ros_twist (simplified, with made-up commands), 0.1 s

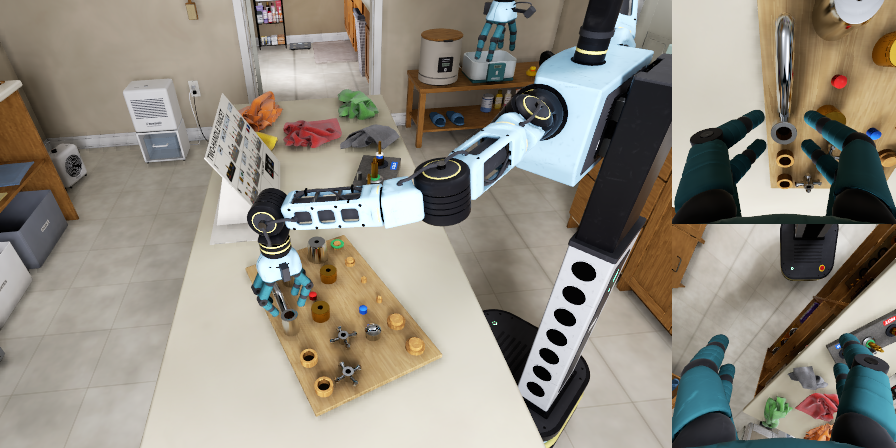R 363 -192 369, 0 0 -100, 0 100 0, 112, tips 19 -66 131, 19 66 131, -19 66 131, -19 -66 131. L 286 712 84, -4 1 -100, -33 -94 0, 40, tips 18 29 131, 19 -28 131, -19 -28 131, -19 28 131. Base. Camera -259 1073 767, 58 -55 -61, -71 -70 -4

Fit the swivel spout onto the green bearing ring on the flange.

right_twist: {linear: {x: 0.000, y: 0.000, z: 0.000}, angular: {x: 0.00, y: 0.00, z: 0.00}}
right_gripper: {position: 0.112}
right_thumb: {thumb_x: 0.000, thumb_y: 0.000, thumb_z: 0.000}
right_index: {index_x: 0.000, index_y: 0.000, index_z: 0.000}
right_middle: {middle_x: 0.000, middle_y: 0.000, middle_z: 0.000}
right_ring: {ring_x: 0.000, ring_y: 0.000, ring_z: 0.000}
left_twist: {linear: {x: -0.001, y: -0.002, z: -0.005}, angular: {x: 0.00, y: 0.00, z: 0.00}}
left_gripper: {position: 0.040}
left_thumb: {thumb_x: 0.000, thumb_y: 0.000, thumb_z: 0.000}
left_index: {index_x: 0.000, index_y: 0.000, index_z: 0.000}
left_middle: {middle_x: 0.000, middle_y: 0.000, middle_z: 0.000}
left_ring: {ring_x: 0.000, ring_y: 0.000, ring_z: 0.000}
cmd_vel: {linear: {x: 0.000, y: 0.000}, angular: {z: 0.00}}
